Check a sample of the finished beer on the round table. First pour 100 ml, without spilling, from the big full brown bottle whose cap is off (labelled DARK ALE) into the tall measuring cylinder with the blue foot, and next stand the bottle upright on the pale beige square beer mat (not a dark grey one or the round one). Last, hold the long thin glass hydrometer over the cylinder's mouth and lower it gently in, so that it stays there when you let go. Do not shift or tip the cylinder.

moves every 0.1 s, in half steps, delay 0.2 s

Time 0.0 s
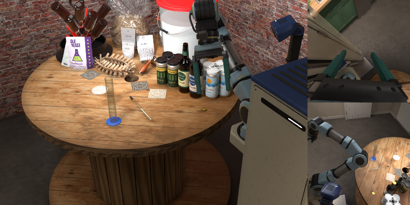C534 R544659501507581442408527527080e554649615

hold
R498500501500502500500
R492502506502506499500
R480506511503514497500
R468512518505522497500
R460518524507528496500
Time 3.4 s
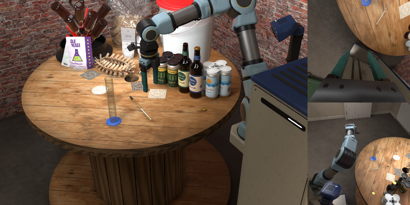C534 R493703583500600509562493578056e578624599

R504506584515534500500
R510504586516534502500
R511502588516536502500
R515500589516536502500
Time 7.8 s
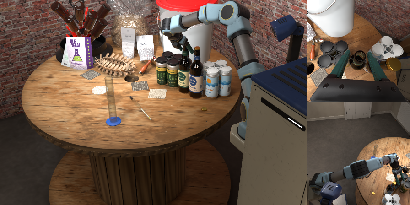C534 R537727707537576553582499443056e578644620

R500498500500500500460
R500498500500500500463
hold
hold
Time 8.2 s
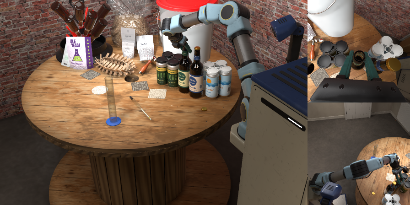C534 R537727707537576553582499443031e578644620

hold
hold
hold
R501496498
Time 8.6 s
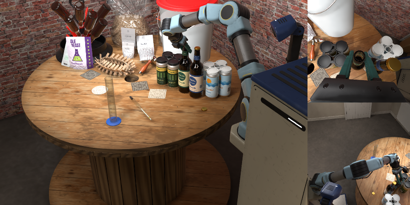C534 R537727707537576553582499443031e578644620

hold
hold
hold
R501494498
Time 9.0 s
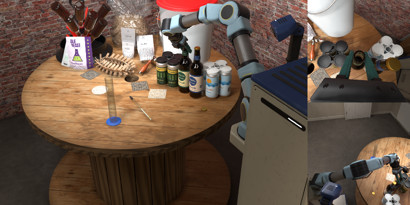C534 R537727707537576553582499443031e578644620

R499490496
R494484492
R490480485
R480478474
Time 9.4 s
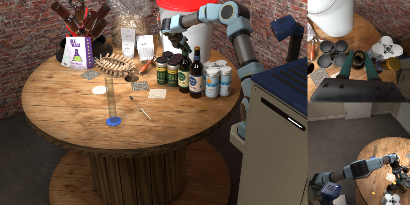C534 R537726706537576553582499443031e578644620

R475482464e493490488
R467480454
R468484450500502500500
R468490450500506500500
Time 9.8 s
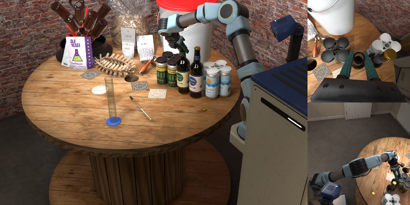C534 R533724701537576553582499443030e576642618

R476498452500508500500
R483500458500506500500
R486500467500504500500
R492504477500504500500
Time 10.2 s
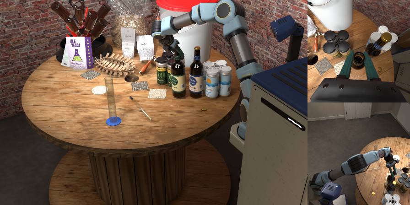C534 R526724690539577551580499440030e572640615

R495504488e496506505
R500502494
R499498496
hold
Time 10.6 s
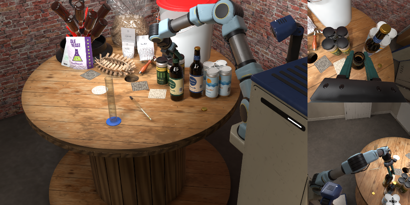C534 R525726687540577550578499438030e571640614

hold
R501500498
hold
R502504499498500499540
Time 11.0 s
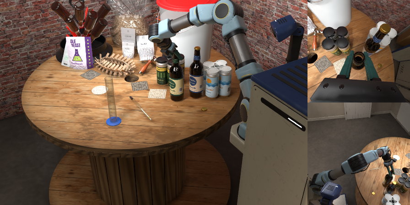C534 R525726686540576550579499438030e570640614

R501504498500500500540
R500502500500500500540
R500498500500500500536
hold
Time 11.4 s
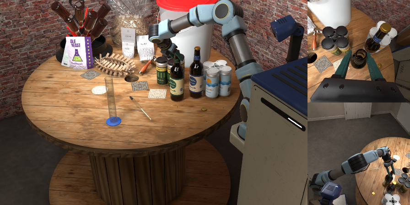C534 R524726686540576550579499438049e570640614

hold
hold
hold
R502500499
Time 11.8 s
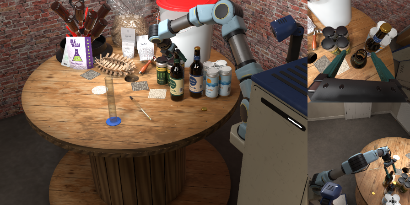C534 R524726686540576550578499438080e570640615

R501506498502500499500
R499514498508500494500
R495530495513500489500
R496544493519500484500
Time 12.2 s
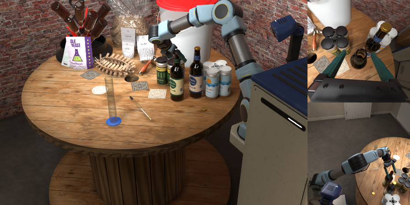C534 R525727686541575551578499438080e570640615

R497556495521500483500
R499562498524500482500e448548517
R502564501521500483500e453554520
R503562503518500486500e456554517
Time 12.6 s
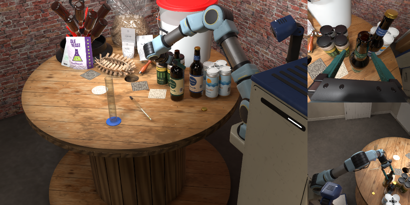C534 R524738685549562561578499438080e561645616

R502562507513498491500e464552517
R504554509510498492500
R508542510507500496500
R506532510504500499500
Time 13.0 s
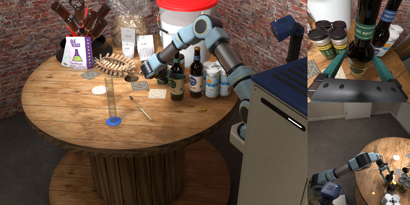C534 R524751686554549568579498438080e552657619

R506520510
R502512507
R501506504
hold
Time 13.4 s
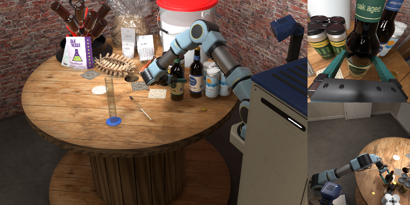C534 R526757687556546569578498438080e549662621

R499498502502500501500
R499498502502500501460
R499498502502500501460
R500498500500500500460
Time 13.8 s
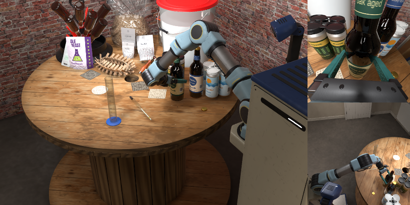C534 R526758688556546569578499438080e548663621

R499500502499500502460
R500500500499500502490
R500500500499500502490
R500500500500500500490
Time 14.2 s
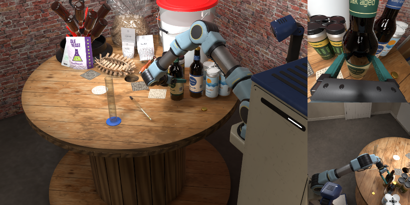C534 R526757688556546569578499438073e548663621

hold
hold
hold
hold
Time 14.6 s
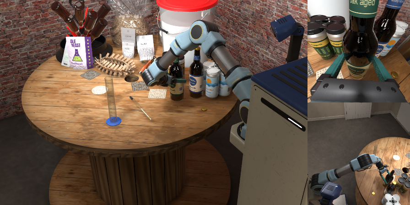C534 R526757688556546569578499438073e548663621

R499496502
R498490501
R492480500501498502500
R482466499503498505500e506482493
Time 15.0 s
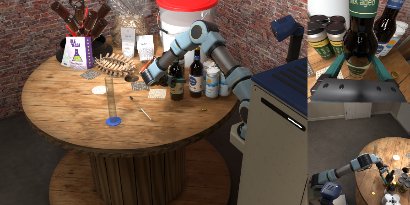C534 R526757688556546569578498438073e548663621

R468454497505498505500e501480490
R451448497504496507500e494482486
R431450493505494512500
R420450490506492514500
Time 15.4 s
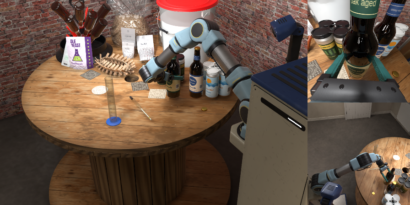C534 R520752688553547571579502439073e549661620

R414452489508492517500
R416450489508492517500e478494483
R416450487505492518500
R417450485505492518500
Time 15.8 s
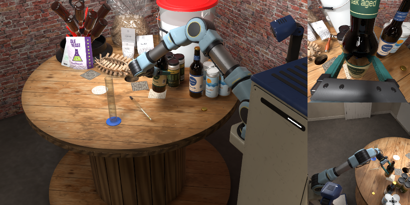C534 R502742686543549575582514444073e544658616

R415450485505492518500
R415450485505492518500e478500483
R415448485505494520500
R416450481505494520500
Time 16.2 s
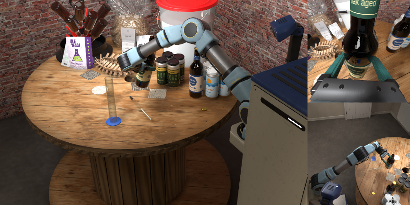C534 R481732684531552580582528450073e538657611

R416450481505494518500
R416452481505494518500
R415454479507496521500e466518480
R413456476507496521500
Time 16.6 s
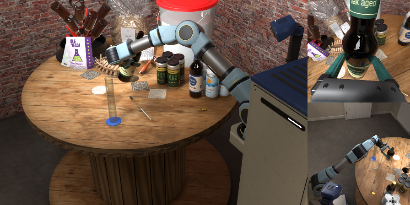C534 R462722680520553582579541454073e531658606

R414464474507496519500
R413470470509494519500
R414480466511494522500
R416490465511496522500
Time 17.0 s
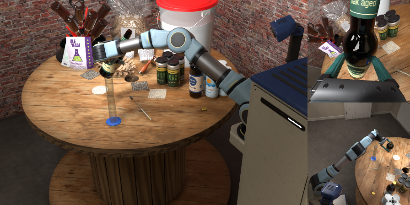C534 R445716676512552585574552458073e524662602

R417504461513496520500e451548466
R421516455515494521500
R428526453517494521500
R432532452517492519500
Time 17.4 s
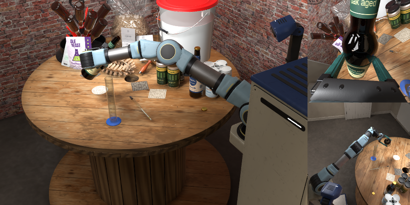C534 R426717668502545589566567465073e514671594

R437538451517490519500
R443536451519492520500
R452532456517492519500e472550474
R464524465512492516500e482538483
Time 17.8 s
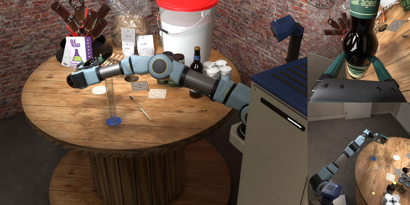C534 R412726658490533594556580478073e505681585

R479514480509494511500e487524486
R487504486
R496498493503500503500
hold
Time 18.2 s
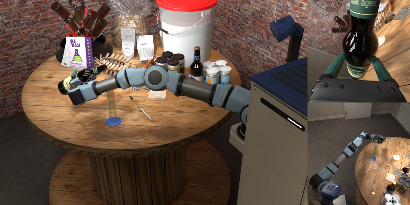C534 R404732652484524596550586487073e500690580

R502492499501500502500
hold
hold
R493490496502498509500
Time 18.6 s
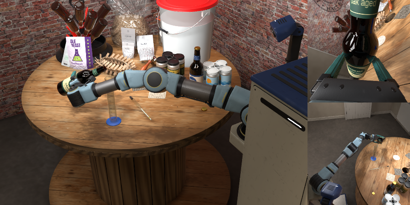C534 R403732651483523596549586488073e500692579

R485484494504498516500
R485478494507500521500
R492476500506500522500
R496476501506500522500
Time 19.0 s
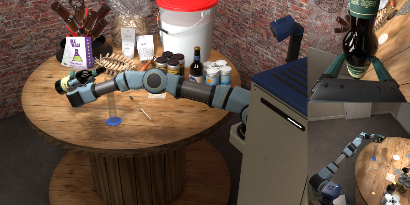C534 R401731651481520596543590489073e499693578

R498476499506500522500
R499476498507500521500
R500474500505500518500
R500476500504500516500
